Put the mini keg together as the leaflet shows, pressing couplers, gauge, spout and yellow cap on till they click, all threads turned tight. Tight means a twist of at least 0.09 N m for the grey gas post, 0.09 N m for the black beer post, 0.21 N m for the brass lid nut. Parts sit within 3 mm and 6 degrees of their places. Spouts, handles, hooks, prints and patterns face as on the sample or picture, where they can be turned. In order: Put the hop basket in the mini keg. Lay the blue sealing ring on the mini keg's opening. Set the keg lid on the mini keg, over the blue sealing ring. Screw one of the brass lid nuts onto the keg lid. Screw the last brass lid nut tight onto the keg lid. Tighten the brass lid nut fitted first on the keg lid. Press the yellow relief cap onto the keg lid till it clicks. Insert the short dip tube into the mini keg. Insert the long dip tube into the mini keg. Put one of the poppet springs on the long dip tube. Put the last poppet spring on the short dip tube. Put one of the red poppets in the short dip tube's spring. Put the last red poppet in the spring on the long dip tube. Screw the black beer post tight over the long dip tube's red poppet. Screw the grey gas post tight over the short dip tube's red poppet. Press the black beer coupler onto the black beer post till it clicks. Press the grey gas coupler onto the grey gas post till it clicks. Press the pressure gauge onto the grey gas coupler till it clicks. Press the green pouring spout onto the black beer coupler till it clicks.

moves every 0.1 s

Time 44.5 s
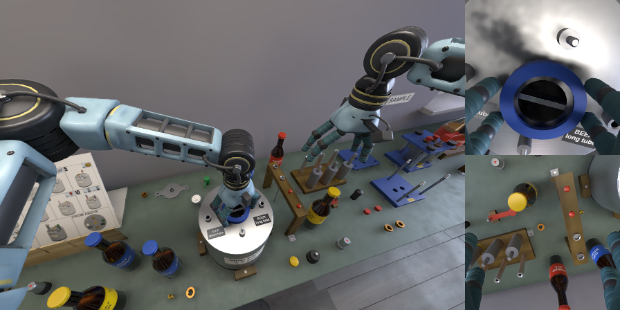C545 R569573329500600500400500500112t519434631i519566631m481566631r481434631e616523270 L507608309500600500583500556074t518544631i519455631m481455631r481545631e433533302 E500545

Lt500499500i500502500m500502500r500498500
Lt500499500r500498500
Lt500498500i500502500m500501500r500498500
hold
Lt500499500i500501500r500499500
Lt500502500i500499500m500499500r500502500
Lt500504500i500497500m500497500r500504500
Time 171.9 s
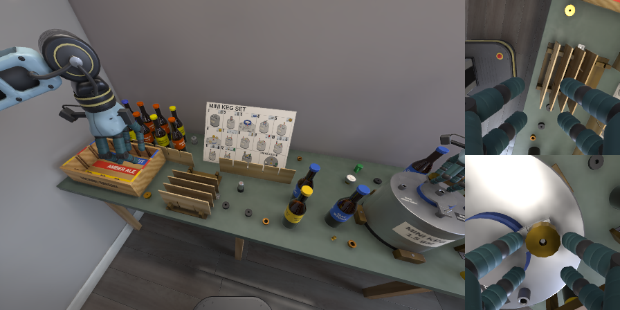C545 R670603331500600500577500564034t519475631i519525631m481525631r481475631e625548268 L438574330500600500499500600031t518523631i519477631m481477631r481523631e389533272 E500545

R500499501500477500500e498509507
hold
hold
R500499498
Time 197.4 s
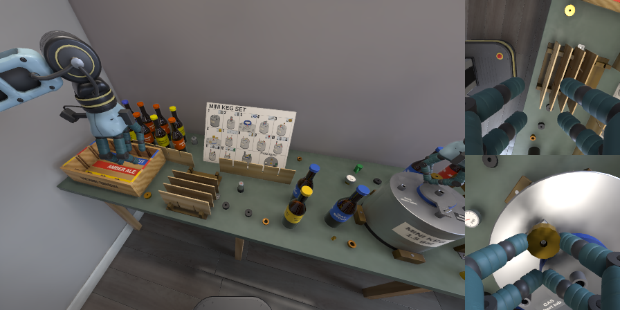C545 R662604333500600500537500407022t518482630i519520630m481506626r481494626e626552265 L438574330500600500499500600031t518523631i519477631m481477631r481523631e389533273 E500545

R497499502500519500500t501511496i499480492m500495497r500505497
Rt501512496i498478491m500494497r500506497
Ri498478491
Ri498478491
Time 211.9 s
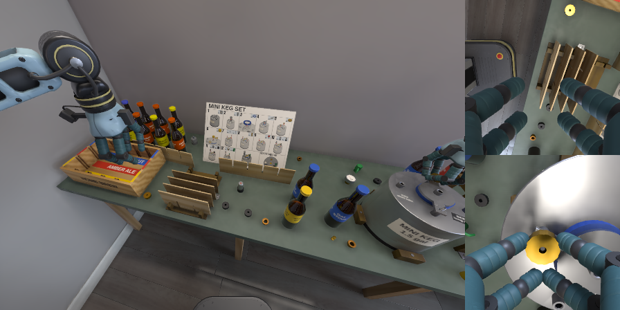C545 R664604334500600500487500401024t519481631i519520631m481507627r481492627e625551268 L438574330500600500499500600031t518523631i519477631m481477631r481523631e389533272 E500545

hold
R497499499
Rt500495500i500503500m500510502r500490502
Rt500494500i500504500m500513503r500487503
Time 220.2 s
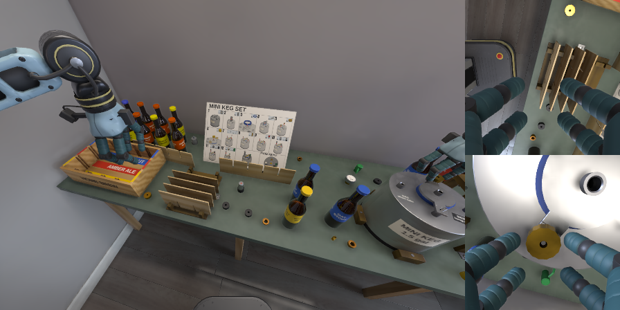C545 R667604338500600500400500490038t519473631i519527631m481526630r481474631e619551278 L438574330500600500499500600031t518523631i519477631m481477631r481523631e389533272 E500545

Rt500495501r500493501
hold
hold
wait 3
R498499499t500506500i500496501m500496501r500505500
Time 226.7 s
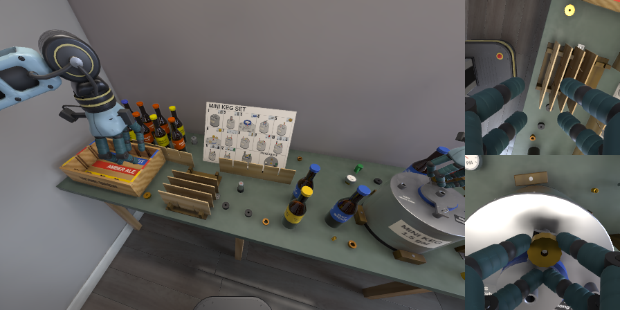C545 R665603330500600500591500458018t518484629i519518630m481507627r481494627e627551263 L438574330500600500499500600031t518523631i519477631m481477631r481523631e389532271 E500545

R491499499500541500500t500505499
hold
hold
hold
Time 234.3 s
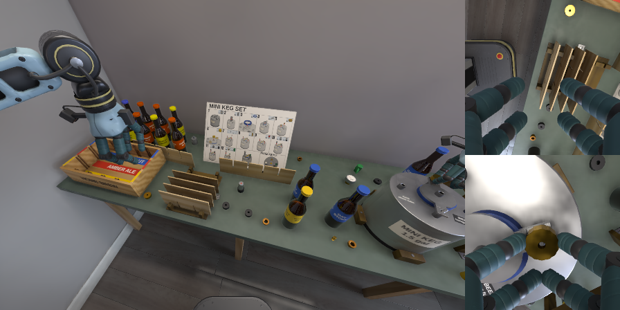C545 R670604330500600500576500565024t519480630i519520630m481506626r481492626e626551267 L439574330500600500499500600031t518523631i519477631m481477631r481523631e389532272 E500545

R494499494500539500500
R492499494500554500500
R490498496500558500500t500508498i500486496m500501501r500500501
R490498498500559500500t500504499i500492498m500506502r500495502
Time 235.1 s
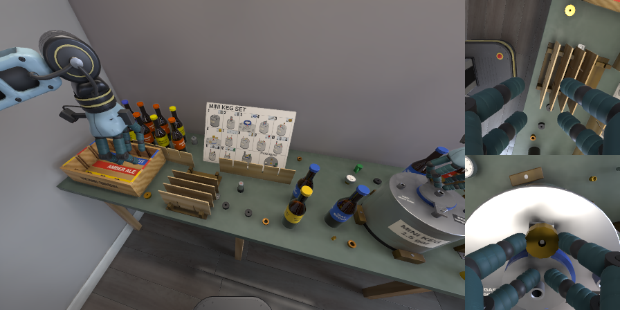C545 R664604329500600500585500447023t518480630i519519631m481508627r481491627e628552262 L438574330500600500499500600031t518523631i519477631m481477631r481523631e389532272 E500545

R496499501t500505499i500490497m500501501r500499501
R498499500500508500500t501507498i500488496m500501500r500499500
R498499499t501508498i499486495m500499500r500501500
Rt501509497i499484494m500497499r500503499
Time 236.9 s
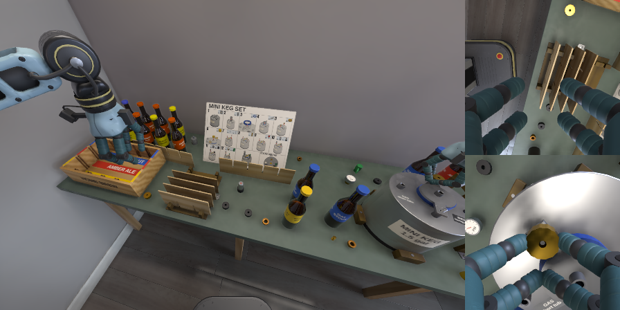C545 R663604332500600500532500405021t518481630i519519631m481505626r481494626e627552264 L438574330500600500499500600031t518523631i519477631m481477631r481523631e389532272 E500545

R497498504500535500500i499470485m500487493r500513493
R498498507501547500500i499470485
R499499507501548500500i499470485
R500499505501535500500i498469485
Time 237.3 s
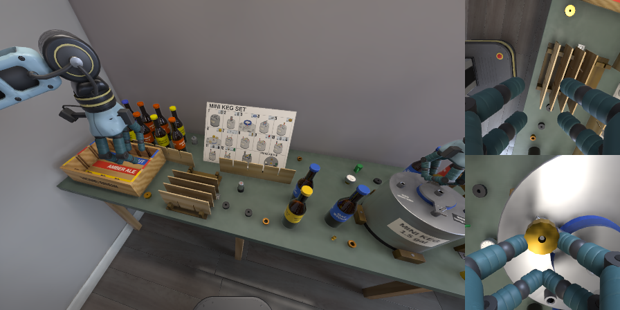C545 R662603334500600500488500401021t517481630i519518630m481505626r481494626e626551266 L438574330500600500499500600031t518523631i519477631m481477631r481523631e390532272 E500545

R501499502500520500500i498472486
Ri498472486
Ri498472486
Ri498473486
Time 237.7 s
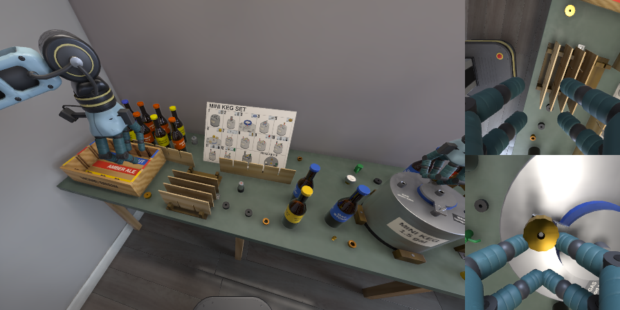C545 R662604335500600500472500404020t517481630i519517630m481505626r481494626e626551267 L439574330500600500499500600031t518523631i519477631m481477631r481523631e389532272 E500545

Ri498473486
R500498500500509500500i498473486
R501498502500525500500i498473486
R503499504500540500500i497473486
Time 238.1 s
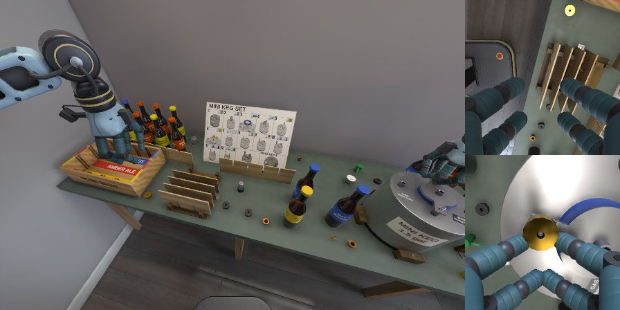C545 R662603335499600500462500407019t517482630i519517630m481505626r481494626e625551268 L438574330500600500499500600031t518523631i519477631m481477631r481523631e389532272 E500545

R504499505500549499500i497473486
R505499503500543499500t501518493i497476488m500485492r500515492
R504499499500527500500i497478490m500484492
R504499496i500480490r500516492
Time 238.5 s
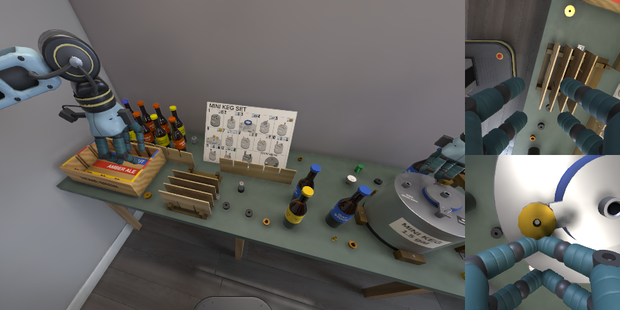C545 R664603337500600500424500435000t518493626i519500624m481505626r481494626e624551271 L439574330500600500499500600031t518523631i519477631m481477631r481523631e390532271 E500545

R502499496500504500500t501509496m500482490r500518490
Rt501509497i500488494m500483491r500517491
Rt500508497i500490495m500485492r500515492
Rt500508497i500492496m500486493r500514493
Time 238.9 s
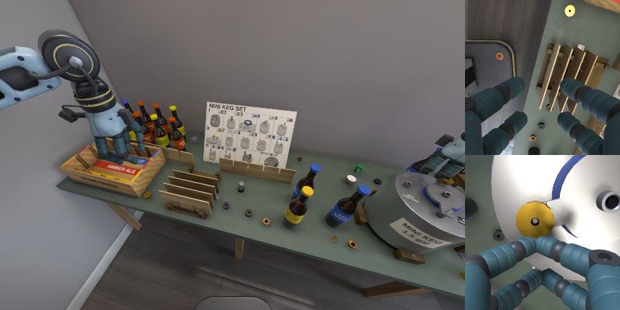C545 R664603337500600500422500438000t518493627i519500625m481505627r481494627e624551271 L439574330500600500499500600031t518523631i519477631m481477631r481523631e390532272 E500545

R502501496t500504499i500497499m500492496r500509496
Rt501496502i500508503m500503501r500498501
Rt501490504i500516506m500511504r500490504
Rt501489504i500517506m500511504r500490504
Rt501490503i500514504
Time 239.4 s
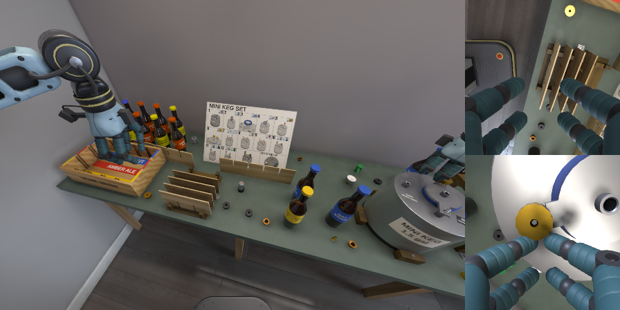C545 R664603337500600500422500438009t518487630i519512630m481513630r481487630e624551272 L439574330500600500499500600031t518523631i519477631m481477631r481523631e390532272 E500545

Rt501492502i500506501r500496501
Rm500502500
Rt502491501i500503500m500505500r500495500
Rt502492501
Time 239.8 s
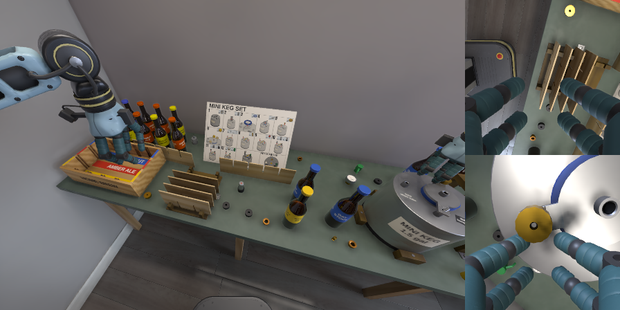C545 R664603337500600500422500438020t518482631i519518631m481517631r481483631e624551272 L439574330500600500499500600031t518523631i519477631m481477631r481523631e390532272 E500545

hold
Rt501499500
Rt500497499i500504500m500504500r500496500
hold
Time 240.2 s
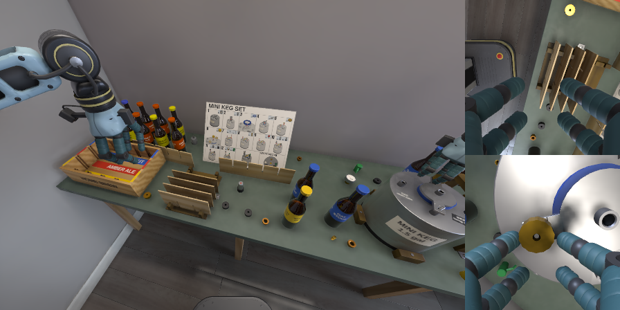C545 R664603337500600500422500438032t520473632i519521631m481521631r481479631e623551272 L438574330500600500499500600031t518523631i519477631m481477631r481523631e389532272 E500545

Rt499500499
Rt499503500
Rt499500500i500504500m500504500r500496500
Ri500504500
hold
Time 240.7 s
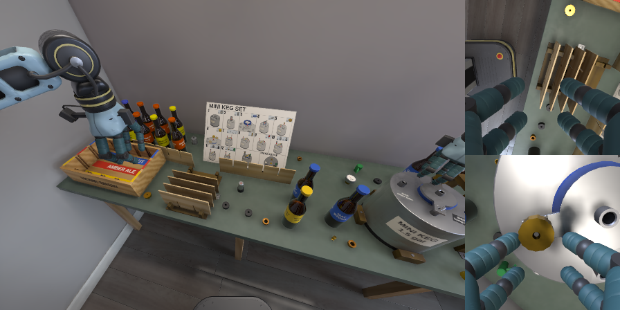C545 R664603337500600500422500438038t518472631i519527631m481527631r481473631e623551272 L438574330500600500499500600031t518523631i519477631m481477631r481523631e389532272 E500545

hold
Rt500496500i500504500m500505500r500496500
Ri500504500m500504500r500496500
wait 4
R503499497
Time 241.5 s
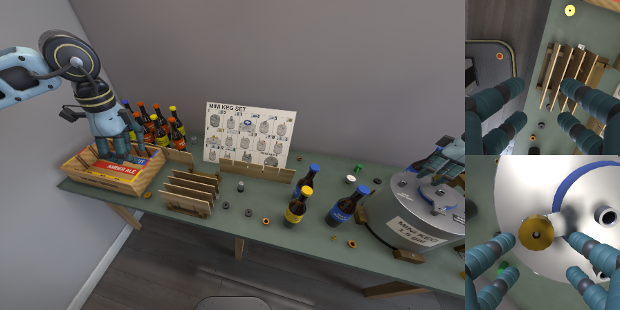C545 R664603337500600500422500438047t518468631i519531631m481531631r481469631e623551272 L438574330500600500499500600031t518523631i519477631m481477631r481523631e389532272 E500545

R506499496t500505500i500495500m500495500r500505500
R506499496500498500500
R502499497500495500500t500505500i500495500
R499499497500489500500t500506499i500491498m500491498r500509498
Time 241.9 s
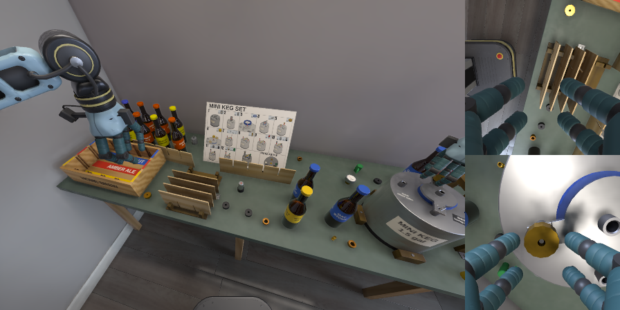C545 R666603336499600500423500436038t518473631i519527631m481527631r481473631e622551273 L438574330500600500499500600031t518523631i519477631m481477631r481523631e389532272 E500545

R497499496500481499500t500502499i500497499m500497499r500503499
R496499494500465499500i500501500m500501500r500499500
R495498492501449500500i500503501m500503501r500497501
R495498490500439500500t500499501
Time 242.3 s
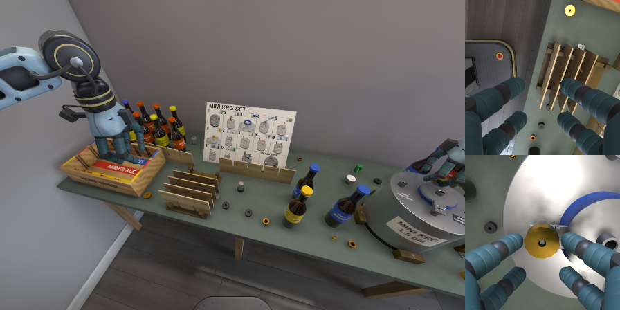C545 R665603335500600500451500413033t518475630i519525631m481525631r481475631e624551270 L438574330500600500499500600031t518523631i519477631m481477631r481523631e389532272 E500545

R496499489500435500500
R498499488500434500500
R501499488500434500500
R503499489500433500500
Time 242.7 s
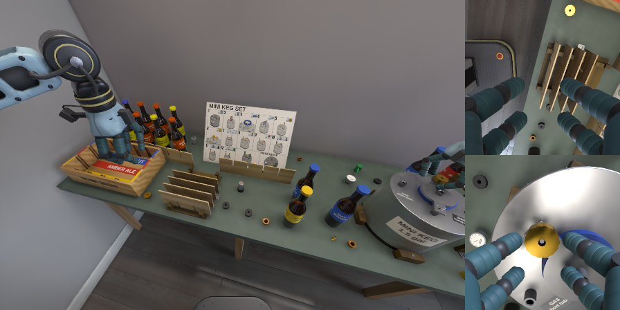C545 R665603331500600500525500403035t518474631i519526631m481525631r481474631e627552265 L438574330500600500499500600031t518523631i519477631m481477631r481523631e389532272 E500545

R504499490500433500500
R506499491500433500500
R507499492500434500500
R508499494500434500500e498497504
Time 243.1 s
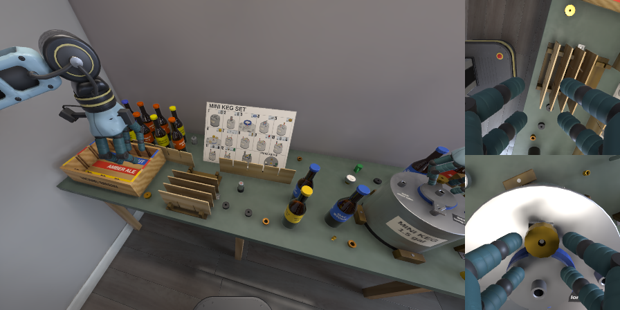C545 R667603329500600500586500450035t518474631i519526631m481526631r481474631e627552263 L438574330500600500499500600031t518523631i519477631m481477631r481523631e389532272 E500545

R509499497500433500500e497496507 Le500503502
R509499499500433500500
R510499501501433500500
R509499502501433500500
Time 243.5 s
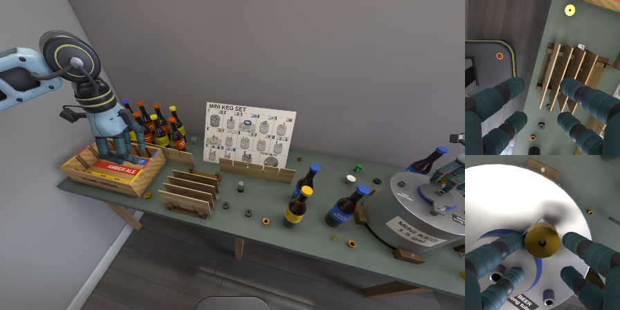C545 R670604328500600500597500526035t518474631i519526631m481526631r481474631e626551265 L439574330500600500499500600031t518523631i519477631m481477631r481523631e389533272 E500545

R507499503500437500500
R503499502500455499500
R501499501500475499500
hold
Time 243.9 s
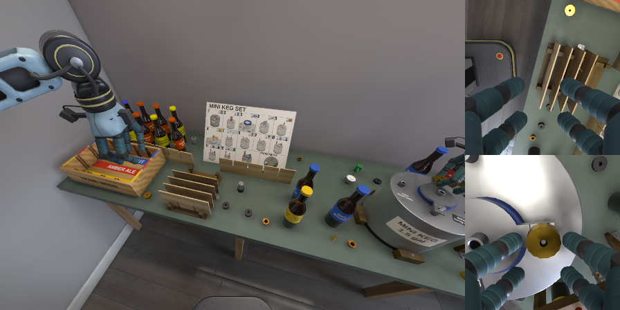C545 R672604329500600500567500574035t518474631i519526631m481526631r481474631e625551269 L438574330500600500499500600031t518523631i519477631m481477631r481523631e389533272 E500545

hold
hold
hold
R498487498 L496510502500502500500t500503500i500497500m500496500r500504500
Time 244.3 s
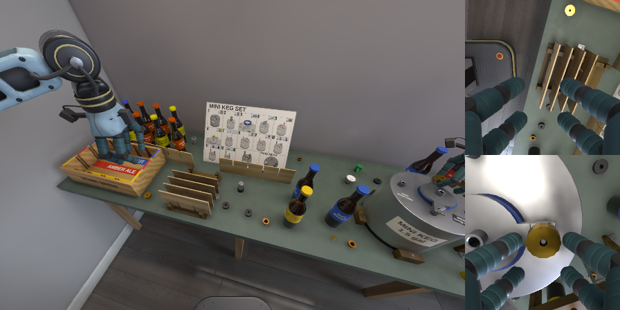C545 R672603329500600500565500576035t518474631i519526631m481526631r481474631e625551269 L438574330500600500500500600031t518523631i519476631m481477631r481523631e389533272 E500545

R494477499 L492521505500504500500
R480471499 L486536509500507500500t500503500
R463473500 L482546512500510500500
R450478500 L479553514500511500500
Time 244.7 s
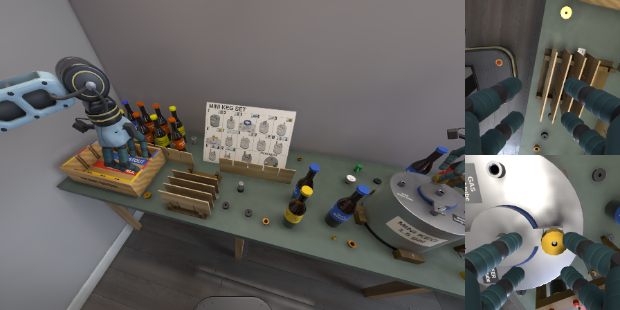C545 R665595330501600501565499576035t518474631i519526631m481526631r481474631e627549264 L434586333500600499508501600037t518527631i519474631m481474631r481526631e388537273 E500545

R443483500 L478557514501512500500
R440485500 L478559515501512500500
R439486500 L478559515501513500500e501515506
R439487500 L478559516501513500500
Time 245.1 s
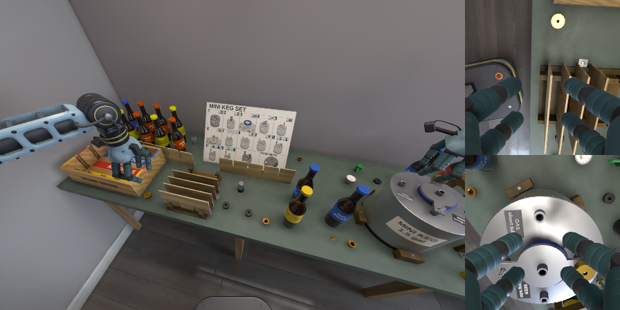C545 R645590330501600501565498576035t518474631i519526631m481526631r481474631e629550257 L427606339500600499523501597037t518527631i519474631m481474631r481527631e387543274 E500545

R439488500 L478559516501512500500
R439487500 L478559516501512500500
R439487500 L478558516501512500500
R439487500 L479557515501512500500
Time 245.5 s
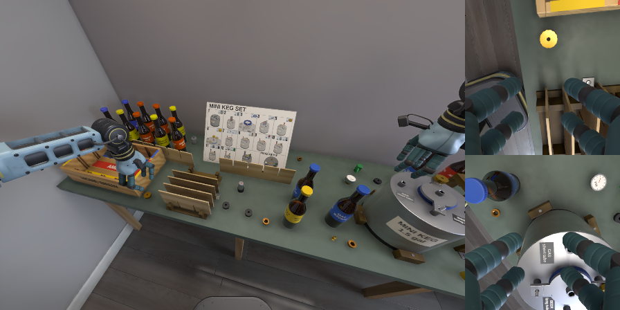C545 R625585331501600501565498576035t518474631i519526631m481526631r481474631e630549256 L420626345500600499536501593037t518527631i519474631m481474631r481527631e389549277 E500545

R439488501e496494511 L481554513501511500500
R439488500e495491514 L487545509502508500500
R439487500 L492534505
R440487500 L496520502
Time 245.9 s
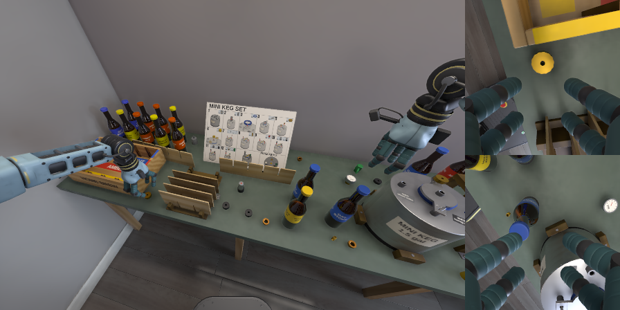C545 R605581331501600501565498576035t518474631i519526631m481526631r481474631e628547260 L416641348500600500544500590037t518527631i519474631m481474631r481527631e392555281 E500545

R440487500 L498509500501501501500
R440488501
R439488501
R440488501
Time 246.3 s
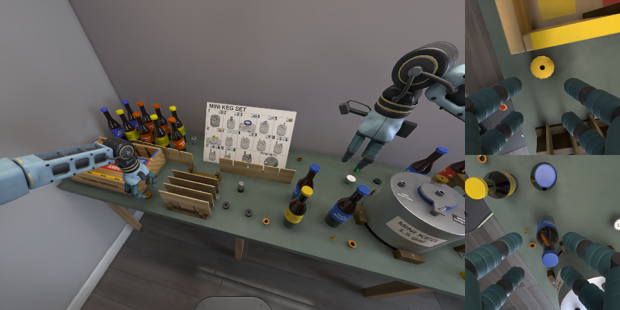C545 R585577332501600501565499576035t518474631i519526631m481526631r481474631e625544268 L415643348500600500545500589037t518527631i519474631m481474631r481527631e393556282 E500545

R443488500
R452490500
R463492499
R478495499
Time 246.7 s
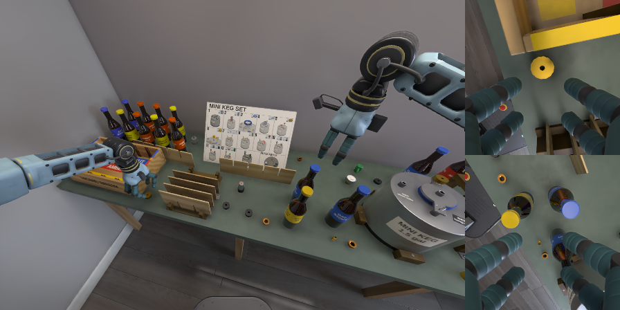C545 R569574332501600501565499576035t518474631i519526631m481526631r481474631e619541277 L415643348500600500545500589037t518527631i519474631m481474631r481527631e393556282 E500545

Re495495505
R497499499
hold
hold
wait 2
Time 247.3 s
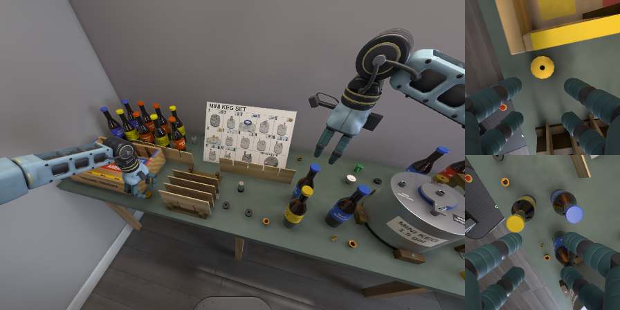C545 R567574332500600500565499576035t518474631i519526631m481526631r481474631e618540278 L415642348500600500545500589037t518527631i519474631m481474631r481527631e393556282 E500545

hold
R501500499 L501500499
hold
R501500499
hold
L500499499
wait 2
L500507499500503499500
L499515498500505499500
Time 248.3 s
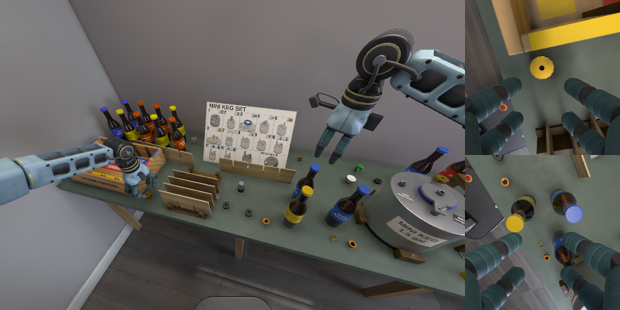C545 R568574332500600501565499576035t518474631i519526631m481526631r481474631e618540278 L416644348500600500546500589037t518527631i519474631m481474631r481527631e393556282 E500545

L499523498500508500500
L498525498500508500500e507509507
L499524498500508500500e507509506
L499521498e507508506
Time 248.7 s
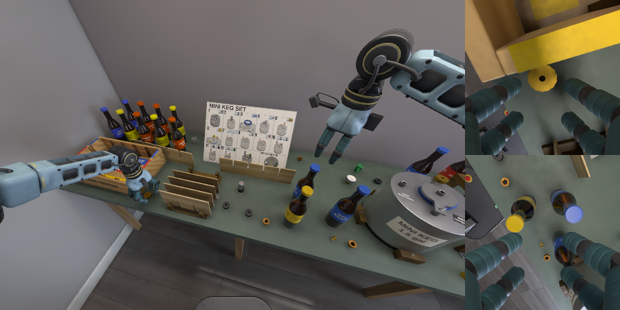C545 R568574332500600501565499576035t518474631i519526631m481526631r481474631e618540278 L415652348500600499554500584037t518527631i519474631m481474631r481527631e395559283 E500545

L500518498501503500500
L500514498
L500509499
hold
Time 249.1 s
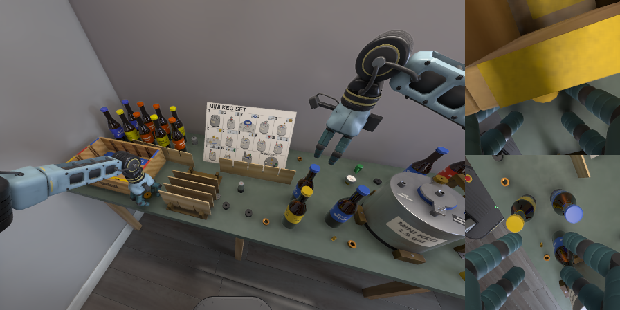C545 R568574332500600501565499576035t518474631i519526631m481526631r481474631e618540278 L415657347500600500555500583037t518527631i519474631m481474631r481527631e396562285 E500545

hold
hold
L501499498500501500500
Lt500496500i500505500m500505500r500495500
hold
